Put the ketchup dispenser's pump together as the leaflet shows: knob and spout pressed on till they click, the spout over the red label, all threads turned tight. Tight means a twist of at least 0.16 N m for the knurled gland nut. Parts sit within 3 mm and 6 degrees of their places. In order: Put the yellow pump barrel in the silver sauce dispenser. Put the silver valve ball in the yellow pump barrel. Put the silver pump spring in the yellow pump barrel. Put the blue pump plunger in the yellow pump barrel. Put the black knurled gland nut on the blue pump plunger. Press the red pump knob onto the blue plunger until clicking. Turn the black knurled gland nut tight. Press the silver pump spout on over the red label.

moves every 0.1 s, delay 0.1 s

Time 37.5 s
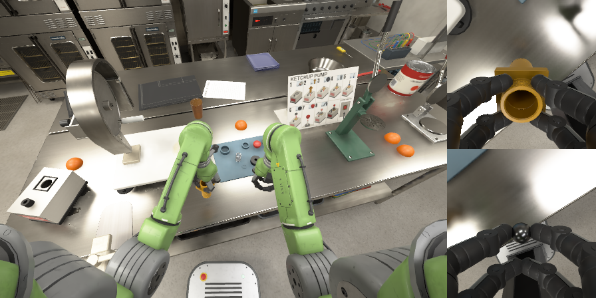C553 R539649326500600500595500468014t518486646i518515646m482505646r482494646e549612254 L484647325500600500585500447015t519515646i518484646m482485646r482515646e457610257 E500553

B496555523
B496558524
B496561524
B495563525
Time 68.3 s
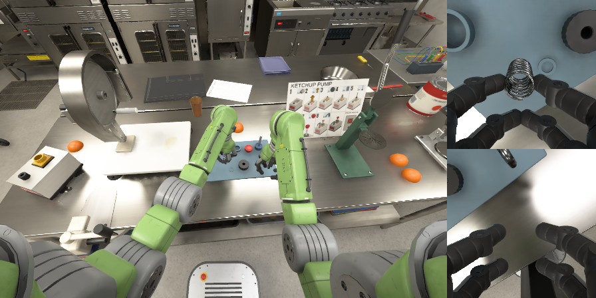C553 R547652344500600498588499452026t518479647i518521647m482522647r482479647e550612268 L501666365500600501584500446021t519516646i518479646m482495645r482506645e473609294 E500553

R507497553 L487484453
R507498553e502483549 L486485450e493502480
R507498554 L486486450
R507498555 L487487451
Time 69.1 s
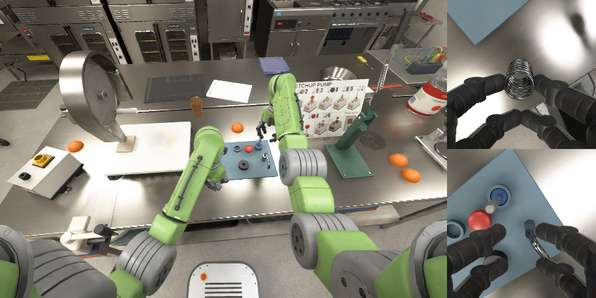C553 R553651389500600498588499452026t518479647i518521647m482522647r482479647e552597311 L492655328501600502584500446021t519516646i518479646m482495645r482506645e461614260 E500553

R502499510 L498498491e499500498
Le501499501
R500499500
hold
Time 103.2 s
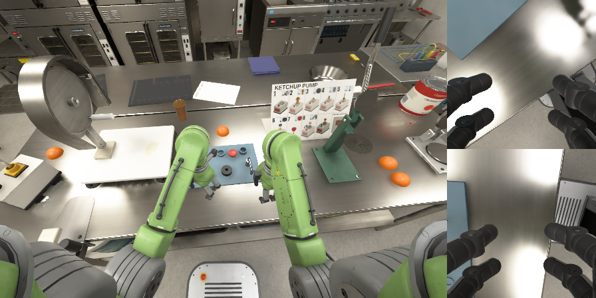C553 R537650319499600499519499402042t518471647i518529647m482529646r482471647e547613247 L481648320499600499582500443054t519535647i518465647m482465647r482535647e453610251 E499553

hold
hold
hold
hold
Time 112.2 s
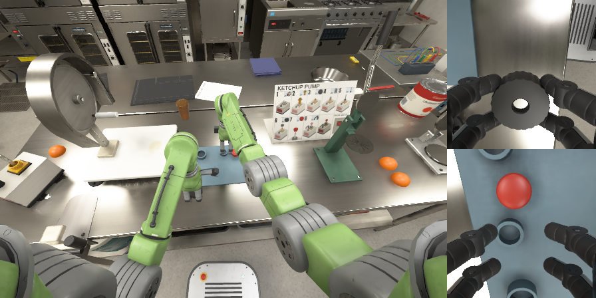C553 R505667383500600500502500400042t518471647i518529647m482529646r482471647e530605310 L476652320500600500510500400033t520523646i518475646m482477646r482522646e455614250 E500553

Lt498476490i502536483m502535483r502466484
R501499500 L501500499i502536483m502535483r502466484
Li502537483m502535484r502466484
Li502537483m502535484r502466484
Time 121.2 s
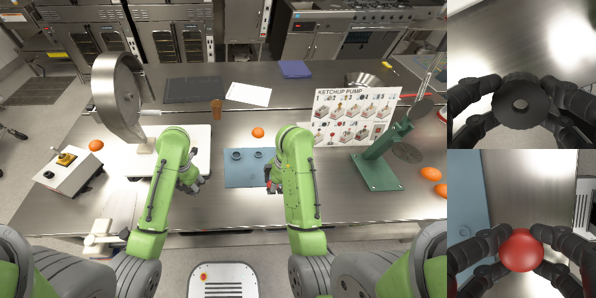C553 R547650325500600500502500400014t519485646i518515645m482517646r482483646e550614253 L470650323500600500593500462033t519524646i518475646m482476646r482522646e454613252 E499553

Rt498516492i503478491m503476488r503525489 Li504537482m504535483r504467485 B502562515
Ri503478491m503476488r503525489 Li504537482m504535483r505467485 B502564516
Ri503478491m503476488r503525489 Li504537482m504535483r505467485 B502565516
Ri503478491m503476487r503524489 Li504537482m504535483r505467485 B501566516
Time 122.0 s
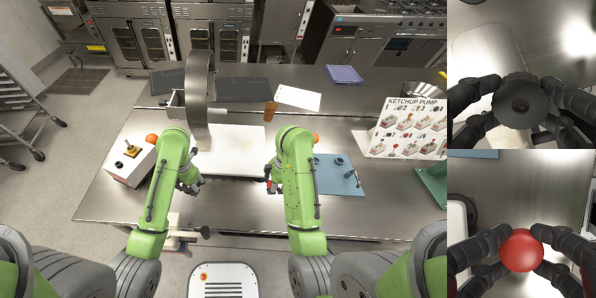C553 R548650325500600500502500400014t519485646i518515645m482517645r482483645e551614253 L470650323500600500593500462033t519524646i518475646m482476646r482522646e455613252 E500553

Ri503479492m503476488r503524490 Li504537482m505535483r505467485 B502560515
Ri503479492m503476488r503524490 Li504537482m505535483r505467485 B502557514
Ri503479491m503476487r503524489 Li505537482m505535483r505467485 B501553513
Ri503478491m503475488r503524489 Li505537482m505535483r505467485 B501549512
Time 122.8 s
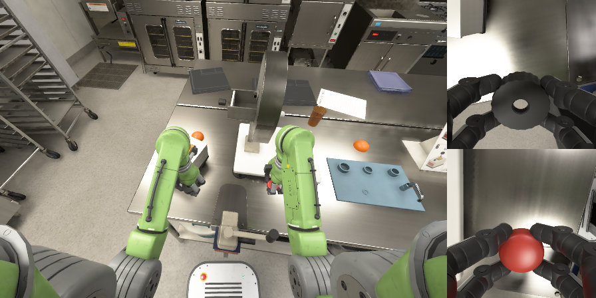C553 R548650325500600500502500400014t519485646i518515646m482517645r482483645e552614253 L470650323501600500593499462033t519524646i518475646m482476646r482522646e455613252 E500553

Ri504479491m503475487r503524489 Li505537482m505535483r505467485 B501524506
Ri504479492m503475488r503524490 Li505537482m505535483r505467485 B501519504
Ri504479492m503475488r504524490 Li505537482m505535483r505467485 B501513503
Ri504479491m503475487r504524489 Li505537482m505535483r505467485 B500507502
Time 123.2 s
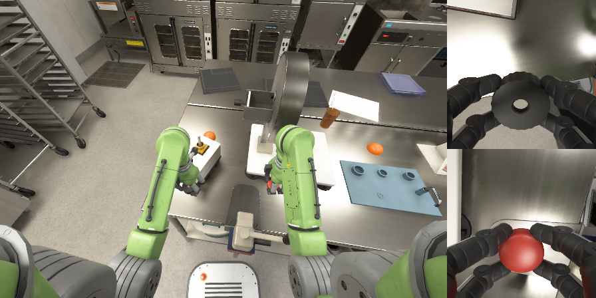C553 R548650325500600500502500400014t519485646i518515646m482517645r482483645e552614253 L471650323501600500593499462033t519524646i518475646m482476646r482522646e456613252 E500553

Ri504479491m504475487r504524489 Li505537482m505535483r505467485
Ri504479491m504475487r504524489 Li505537482m505535483r505467485
Ri504479491m504475487r504524489 Li505537482m505535483r505467485
Ri504479491m504475487r504524489 Li505537482m505535483r505467485
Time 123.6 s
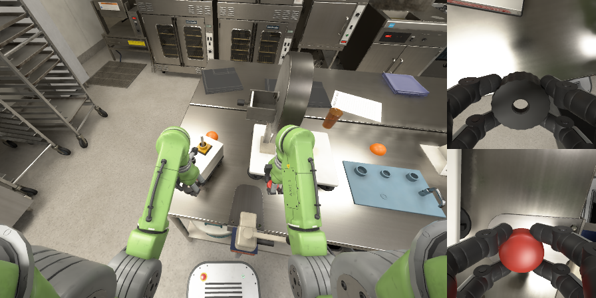C553 R548650325500600500502500400014t519485646i518515646m482517645r482483645e551614253 L470650323500600500593500462033t519524646i518475646m482476646r482522646e455613252 E500553

Ri504479491m504475487r504524489 Li505537482m505535483r505467485
Ri504479491m504475487r504524489 Li505537482m505535483r505467485
Ri504479492m504475487r504524490 Li505537482m505535483r505467485
Ri504479492m504475487r504524490 Li505537482m505535483r505467485
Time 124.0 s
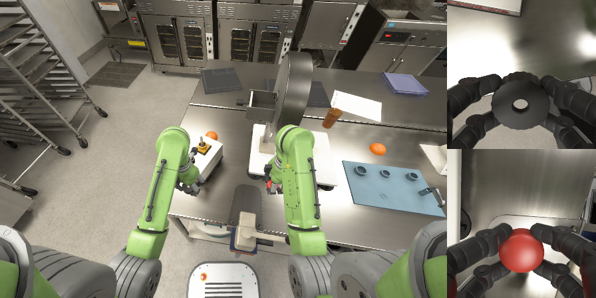C553 R548650325500600500502500400014t519485646i518515646m482517645r482483645e551614253 L470650323500600500593500462033t519524646i518475646m482476646r482522646e454613252 E500553

Ri504479492m504475487r504524490 Li505537482m505535483r505467485
Rt497516492i504479491m504475487r504524489 Li505537482m505535483r505467485
Ri504479492m504475487r504524490 L501498502i505537482m505535483r505467485
Ri504479492m504475487r504524490 L501496507500499500500i505537482m505535483r505467485
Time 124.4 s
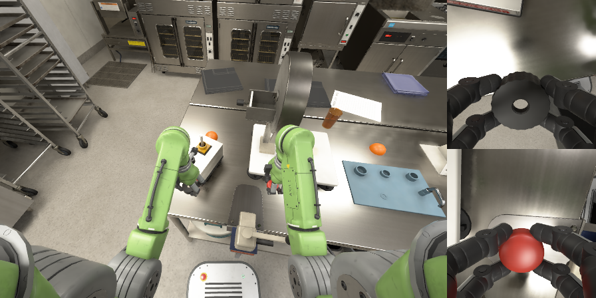C553 R548650325500600500502500400015t519485646i518515646m482517645r482483645e551614253 L470650323500600500593500462033t519524646i518475646m482476646r482522646e454613252 E500553

Ri504479492m504475487r504524490 L502492515500497500500i505537482m505535483r505467485
Ri504479492m504475487r504524490 L503487526500495500500i505537482m505535483r505467485
Ri504479492m504475487r504524490 L505483536500493500500i505537482m505535483r505467485
Ri504479492m504475487r504524490 L507481543501491500500i505537482m505535483r505467485
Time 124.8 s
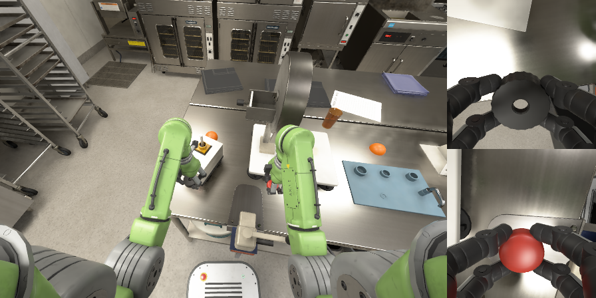C553 R548650325500600500502500400015t519485646i518515646m482517645r482483645e551614253 L471647330500600499594500466033t519524646i518475646m482476646r482522646e456609260 E500553

Ri504479492m504475487r504524490 L508480547501491500500i505537482m505535483r505467485e509484546
Ri504479492m504475487r504524490 L508480549501491500500i505537482m505535483r505467485e509483549
Ri504479492m504475487r504523490 L508480550502491500500i505537482m505535483r505467485
Ri504479492m504475487r504523490 L508481549502491500500i505537482m505535483r505467485
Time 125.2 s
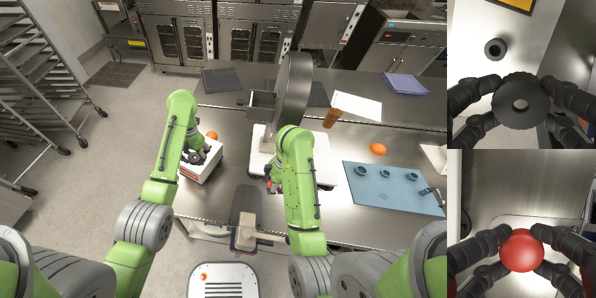C553 R548650325500600500502500400015t519485646i518515646m482517645r482483645e551614253 L474639350500600498598500479033t519524646i518475646m482476646r482522646e460601280 E500553

Ri504479492m504475487r504523490 L507482545502491500500i505537482m505535483r505467485
Ri504479492m504475487r504523490 L506484539502492500500i505537482m505535483r505467485
Ri504479492m504475487r504523490 L505488530502494500500i505537482m505535483r505467485
Ri504479492m504475487r504523490 L503491520502496500500i505537482m505535483r505467485
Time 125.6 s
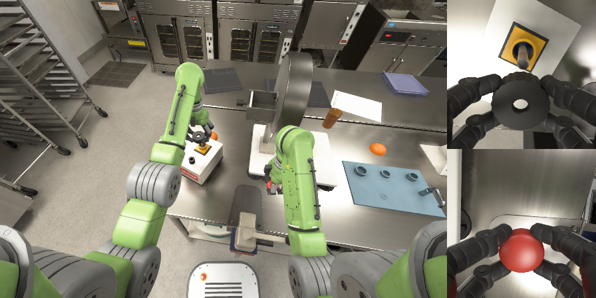C553 R548650325500600500502500400015t519485646i518515646m482517645r482483645e551614252 L477632370500600498600500492033t519524646i518475646m482476646r482522646e463591298 E500553

Ri504479492m504475487r504523490 L501495510i505537482m505535483r506467485
Ri504479492m504475487r504523490 Li505537482m505535483r506467485
Ri504479492m504475487r504523490 L500499499i505537482m505535483r506467485
Ri504479492m504475487r504523490 Li505537482m505535483r506467485
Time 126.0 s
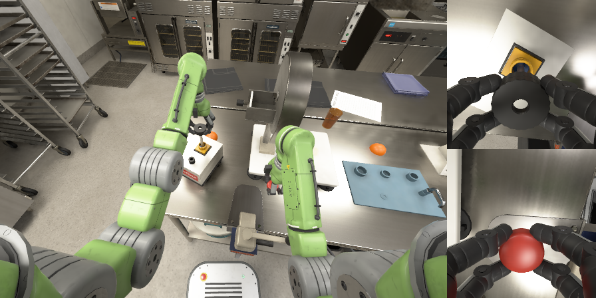C553 R548650325500600500502500400015t519485646i518515646m482517645r482483645e551614252 L478629376500600499600500496033t519524646i518475646m482476646r482522646e464587303 E500553

Ri504479492m504475487r504523490 Li505537482m505535483r506467485
Ri504479492m504474487r504523490 Li505537482m505535483r506467485
Rt498517492i504480492m504474487r504523490 Li505537482m505535483r506467485
Ri504480492m504474487r504523490 L499500499i505537482m506535483r506467485
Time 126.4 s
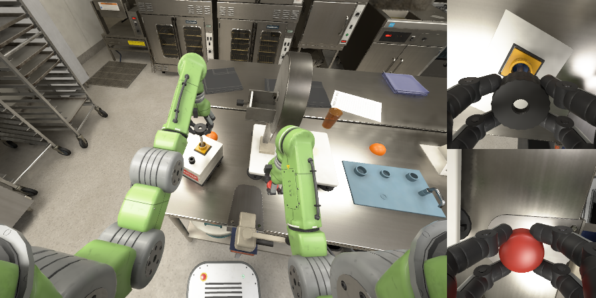C553 R548650325500600500502500400015t519485646i518515646m482517645r482483645e551614252 L478629377500600500600500496033t519524646i518475646m482476646r482522646e464588304 E500553

Ri504480492m504474487r504523490 Li505537482m506535483r506467485
Ri504480492m504474487r504523490 Li505537482m506535483r506467485
Ri504480492m504474487r504523490 Li505537482m506535483r506467485
Ri504480492m504474487r504523490 Li506537482m506535483r506467485
Ri504480492m504474487r504523490 L500500498i506537482m506535483r506467485
Ri504480492m504474486r504523490 L500502497i506537482m506535483r506467485
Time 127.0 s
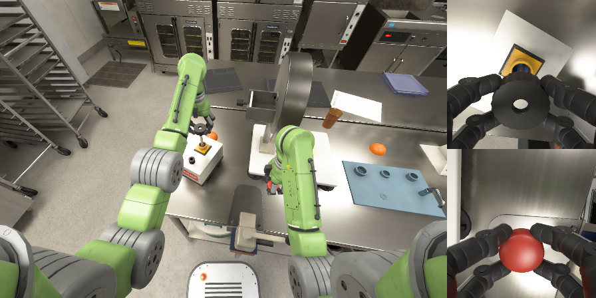C553 R548650325500600500502500400015t519485646i518515646m482517645r482483645e551614252 L478630377500600500600500496033t519524646i518475646m482476646r482522646e464588304 E500553

Ri504480492m504474486r504523490 L499504496i506537482m506535483r506467485
Ri504480493m504474487r504523491 L499507495i506537482m506535483r506467485
Ri504480493m504474487r504523491 L500509495i506537482m506535483r506467485
Ri505480492m504474486r504523490 L500510497i506537482m506535483r506467485
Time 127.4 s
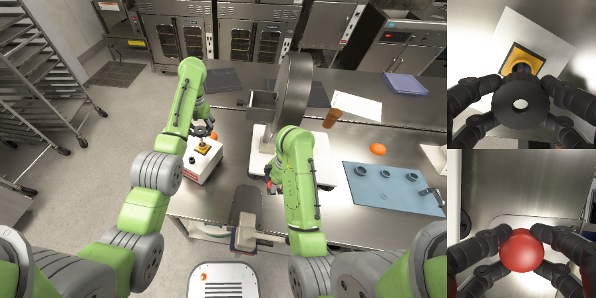C553 R548650325500600500502500400015t519485646i518516646m482517645r482483645e551614252 L478632375500600500600500496033t519524646i518475646m482476646r482522646e464590302 E500553

Ri505480492m504474487r504524490 L500509498i506537482m506535483r506467485
Ri505480492m504474487r504524490 L500510499i506537482m506535483r506467485
Ri505480492m504474486r504523490 L500510499i506537482m506535483r506467485
Ri505480492m504474486r504523490 L500509499i506537482m506535483r506467485
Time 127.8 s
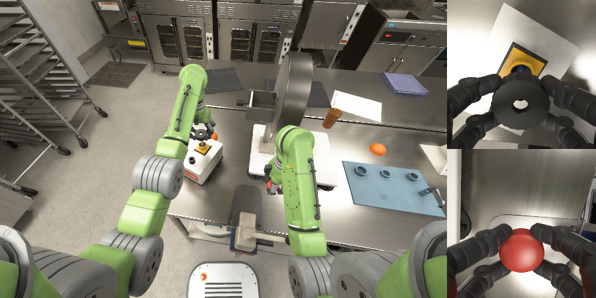C553 R548650325500600500502500400015t519485646i518515646m482517645r482483645e551614252 L478637375500600500600500496033t519524646i518475646m482476646r482522646e464593302 E500553

Ri505480492m504474486r504523490 L499508498i506537482m506535483r506467485
Ri505480492m504474486r504523490 L499505498i506537482m506535483r506467485
Ri505480492m504474486r504523490 L499503499i506537482m506535483r506467485
Ri505480492m504474486r504523490 L500501499i506537482m506535483r506467485
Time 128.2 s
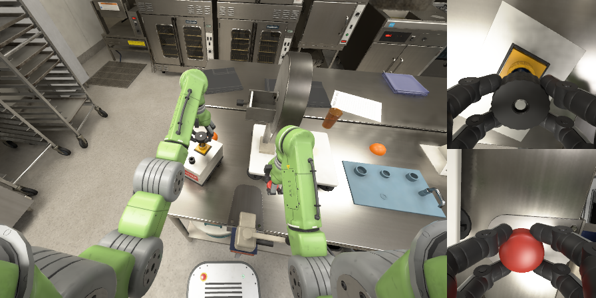C553 R548650325500600500502500400015t519485646i518515646m482517645r482483645e551614252 L478640375500600500600500496033t519524646i518475646m482476646r482522646e464595301 E500553

Ri505480492m504474486r504523490 Li506537482m506535483r506467485
Ri505480492m504474486r504523490 Li506537482m506535483r506467485
Ri505480492m504474486r505523490 Li506537482m506535483r506467485
Ri505480492m504474486r505523490 Li506537482m506535483r506467485
Ri505480492m504474486r505523490 Li506537482m506535483r506467485
Ri505480492m504474486r505523490 Li506537482m506535483r506467485
Ri505480492m504474486r505523490 L499498498i506537482m506535483r506467485
Ri505480492m504474486r505523490 Li506537482m506535483r506467485
Ri505480492m504474486r505523490 Li506537482m506535483r506467485
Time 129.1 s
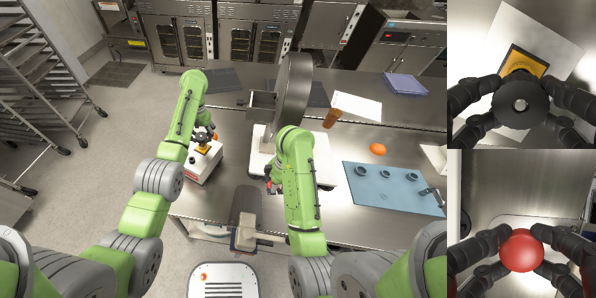C553 R548650325500600500502500400015t519485646i518515646m482517645r482483645e551614252 L478640375500600500600500496033t519524646i518475646m482476646r482522646e464595301 E500553

Ri505480492m504474486r505523490 L500500498i506537482m506535483r506467485
Ri505480492m504474486r505523490 Li506537482m506535483r506467485
Ri505480492m504474486r505523490 L500502499i506537482m506535483r506467485
Ri505480492m504474486r505523490 L500505499i506537482m506535483r506467485
Ri505480492m504474486r505523490 L500511499i506537482m506535483r506467485
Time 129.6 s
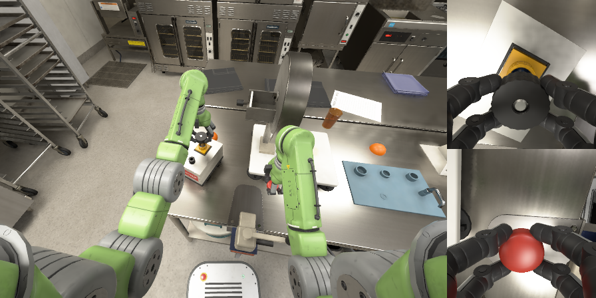C553 R548650325500600500502500400015t519485646i518515646m482517645r482483645e551614252 L478641375500600500600500496033t519524646i518475646m482476646r482522646e464596301 E500553

Ri505480493m504474486r505523491 L499517498i506537482m506535483r506467485
Ri505480493m504474486r505523491 L499519498i506537482m506535483r506467485
Ri505480493m504474486r505523491 L499515499i506537482m506535483r507467485
Ri505480492m504474486r505523490 L500511499i506537482m506535483r507467485
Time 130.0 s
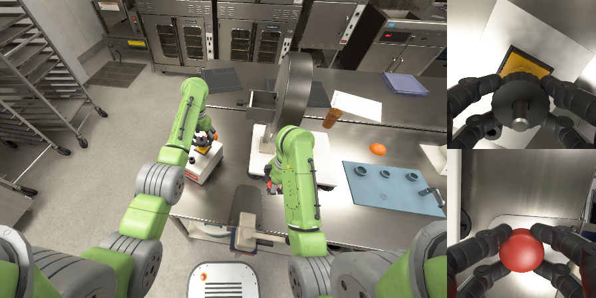C553 R548650325500600500502500400015t519485646i518516646m482517645r482483645e551614252 L478648375500600500600500496033t519524646i518475646m482476646r482522646e464599300 E500553

Ri505480492m504474486r505523490 L500507499i506537482m506535483r507467485
Ri505480492m504474486r505523490 L500504498i506537482m506535483r507467485
Ri505480493m504474486r505523491 Li506537482m506535483r507467485
Ri505480493m504474486r505523491 Li506537482m506535483r507467485
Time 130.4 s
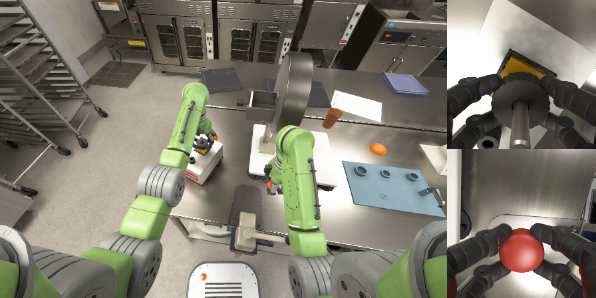C553 R548650325500600500502500400015t519485646i518515646m482517645r482483645e551614252 L478651375500600500600500496033t519524646i518475646m482476646r482522646e464601300 E500553

Ri505480493m504474486r505523491 Li506537482m506535483r507467485
Ri505480492m504474486r505523491 Li506537482m506535483r507467485
Ri505480492m505474486r505523491 L499501498500504500500t498478491i507532486m507530487r507473489
Ri505480492m505474486r505523491 L499502498500511500500t498481493i507528489m507526490r507477492
Ri505480493m505474486r505523491e500501501 L500502498500525500500t499484494i506525490m507523491r507480493e500497500
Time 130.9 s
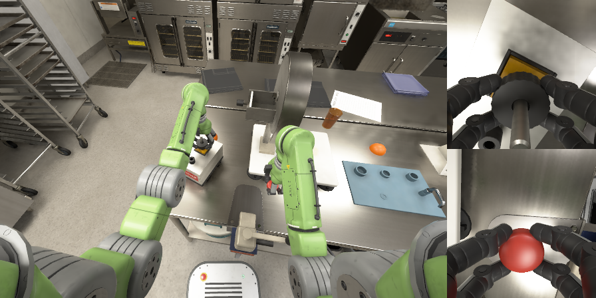C553 R548650325500600500502500400015t519485646i518515646m482517645r482483645e551614252 L478651375500600500600500491033t519524646i518475646m482476646r482522646e463602300 E500553

Ri505480493m505474486r505523491 L500502498500541500500t499485495i506523491m506521492r506481494
Ri505480493m505474486r505523491 L500502498500551500500t499486495i506522492m506520493r505483494
Ri505480492m505474486r505523491 L500502498500555500500t499487496i506521493m506519494r505484495
Ri505480492m505474486r505523491 L500502498500556500500i506520493m506518494r505485495e500511503
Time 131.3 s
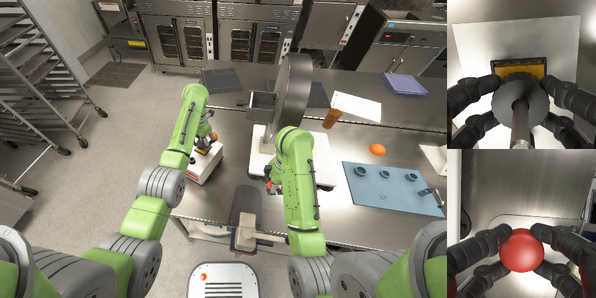C553 R548651325500600500502500400015t519485646i518515646m482517645r482483645e551615253 L478652375500600500575500434034t519524646i518474646m482476646r482522646e464602300 E500553

Ri505480492m505474486r505523491 L500501499500555500500t499488496i506519493m506517494r504485495
Ri505480492m505474486r505523491 L500501498500555500500i506519494m506517495r504485496
Ri505480492m505474486r505523491 L501501498500555500500t499488497i506519494m506517495r504485496
Ri505480493m505474486r505523491 L501501498500555500500i506519494m506517495r504486496
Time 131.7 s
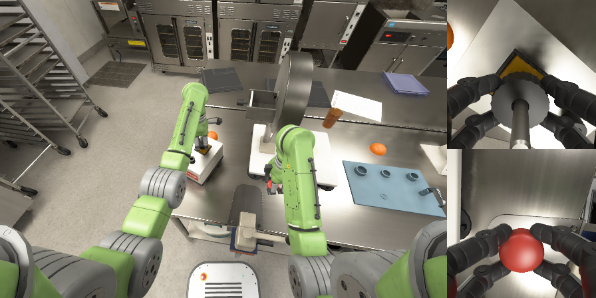C553 R548650325500600500502500400015t519485646i518515646m482517645r482483645e551614253 L478651375500600500502500400034t519524646i518474646m482475646r482522646e464605301 E500553

Ri505480493m505474486r505523491 L501501498499555500500t499489497i506518494m506517495r504486496
Ri505480492m505474486r505523491 L501501498499555500500i506518494m506516495r504486496
Ri505480492m505474486r505523491 L501501498500555500500i506518494m506516495r504486496
Ri505480492m505474486r505523491 L501501497500556500500i506518494m506516495r504486496
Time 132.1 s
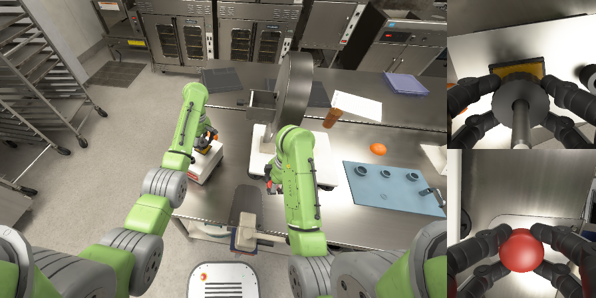C553 R548650325500600500502500400015t519485646i518515646m482517645r482483645e551614252 L478651375500600500428500431034t519524646i518474646m482475646r482522646e464607301 E500553

Ri505480492m505474486r505523491 L501501497500556500500i506518494m506516495r504486496
Ri505480492m505474486r505523491 L501501497500555500500i506518494m506516495r504486496
Ri505480492m505474485r505523491 L501501497499555500500i506518495m506516495r504486496
Ri505480492m505474485r505523491 L501501497499555500500i506518494m506516495r504486495
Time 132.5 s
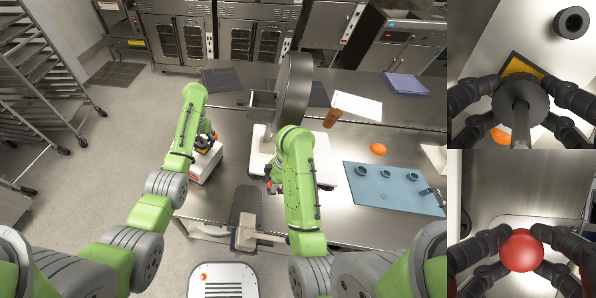C553 R548650325500600500502500400015t519485646i518515646m482517645r482483645e551614252 L478651375500600501400499506034t519525646i518474646m482475646r482523647e464610302 E500553

Ri505480492m505474485r505523491 L501501497499555499500i506518494m506516495r504486495
Ri505480492m505474486r505523491 L500501496500556499500i506517494m506516495r504485495
Ri505480492m505474486r505523491 L500500497500556500500i506517495m506515495r504485496e500501501
Ri505480492m505474486r505523491e500501502 L500500497500555500500i506517495m506515495r504485496e500496500
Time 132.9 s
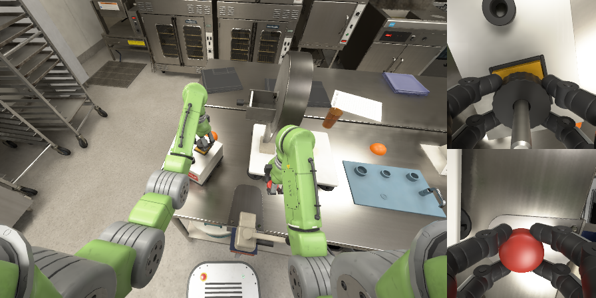C553 R548650325500600500502500400015t519485646i518515646m482517645r482483645e551614252 L478651375500600501438500578034t519525646i518475646m482476646r482523646e464613302 E500553

Ri505480492m505474486r505523491 L499500497500555500500i506517495m506515495r504485496
Ri505480492m505474486r505523491 L499500497500555500500i506517495m506515496r504485496
Ri505480492m505474486r505523491 L499500497499555500500i506516495m506515496r504485496
Ri505480492m505474486r505523491 L499500498499555500500i506516495m506515496r504485496
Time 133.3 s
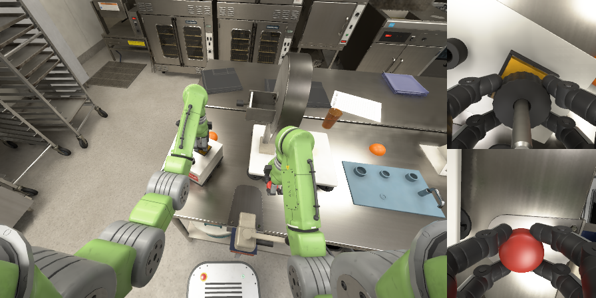C553 R548651325500600500502500400015t519485646i518515646m482517645r482483645e551616252 L478652375500600500515500599035t519526646i518475646m482477646r482524647e464614302 E500553

Ri505480492m505474486r505523491 L499500498500555500500i506516495m506514496r504484496
Ri505480492m505474486r505523491 L499500498500543500500i506517495m506515495r504485496
Ri505480492m505474486r505522491 L500500498500521500500i506516494m506515495r504485495
Ri505480492m505474486r505522491 Li506517494m506515495r504485495
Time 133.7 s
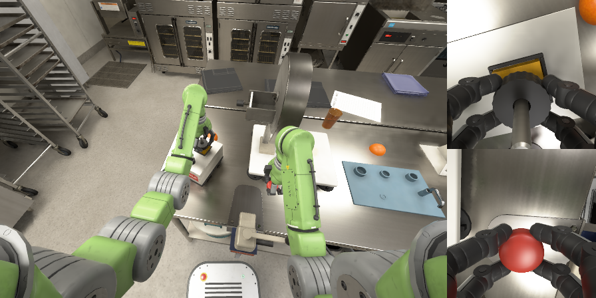C553 R548651325500600500502500400015t519485646i518515646m482517645r482483645e551616252 L478652375500600500575500567035t519525646i518475646m482476646r482523647e464615303 E500553

Ri505480492m505474486r505522491 Li506517494m506515495r504485495
Ri505480492m505474486r505522491 Li506517495m506515495r504485496
Rt498517491i505481492m505474486r505522491 Lt499494498i503509498m503508498r502492498
Ri505481492m505474486r505522491 Lt500499500i500501500m500501500r500499500
Ri505481492m505474486r505522491 Lt500501500i500499500m500499500r500501500
Ri505481493m505474486r505522491 Lt500501500i500499500m500498500r500502500
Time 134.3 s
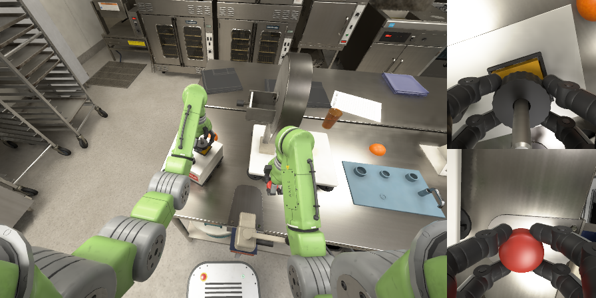C553 R548651325500600500502500400015t519485646i518515646m482517645r482483645e551616253 L478652375500600500576500565036t519526646i518474646m482476646r482524647e464616303 E500553

Ri505481493m505474486r505522491 Lt500502500i500498500m500498500r500502500
Ri505481493m505474486r505522491 Lt500503500i500497500m500497500r500503500
Ri505481493m505474486r505522491 Lt500504500i500496500m500496500r500504500
Ri505481493m505474486r505522491
Ri505481493m505474486r505522491 Lt500501500m500497500r500503500
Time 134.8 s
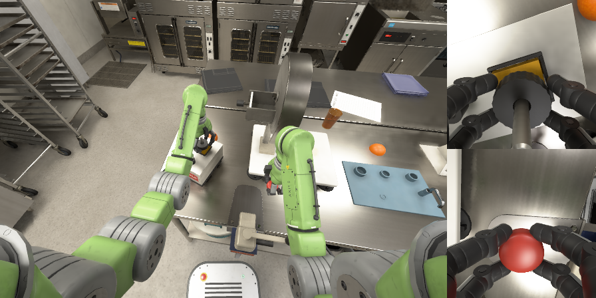C553 R548651325500600500502500400015t519485646i518515646m482517645r482483645e551616253 L478653375500600500576500565045t519531647i518470646m482472646r482528647e464616303 E500553

Ri505481493m505474486r505522491 Li500501500r500502500
Ri505481493m505474486r505522491 L499498499500496500500i500501500
Ri505481493m505474486r505522491 L499498499500488500500i500500501
Ri505481493m505474486r505522491 L499499498500476500500t499500500i500499500
Ri505481493m505474486r505522491 L500499498500462500500
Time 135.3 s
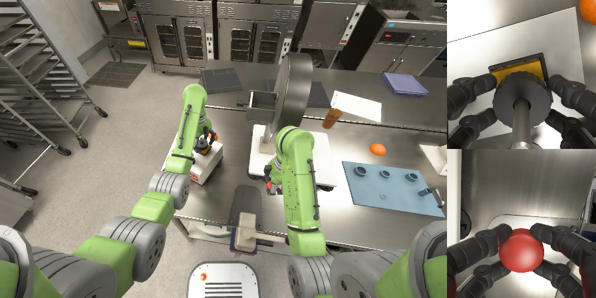C553 R548651325500600500502500400015t519485646i518515646m482517645r482483645e551616253 L478652375500600500570500571046t519531647i518470646m482470646r482530647e464615303 E500553

Ri505481493m505474486r505522491 L500499499500454500500
Ri505481493m505474486r505522491 L500499499500451500500
Ri505481493m505474486r505522491 L499500498500450500500
Ri505481493m505474486r505522491 L499499499500450500500
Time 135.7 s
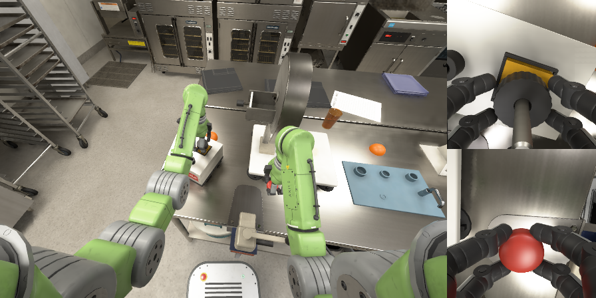C553 R548651325500600500502500400015t519485646i518515646m482517645r482483645e551616253 L478652375500600500512500599047t518531647i518469646m482469646r482531647e464613303 E500553

Ri505481493m505474486r505522492 L500499499500451500500
Ri505481493m505474486r505522492 L500499499500451500500
Ri505481493m505474486r505522491 L500499498500451500500
Ri505481493m505474486r505523491 L499499499500451500500
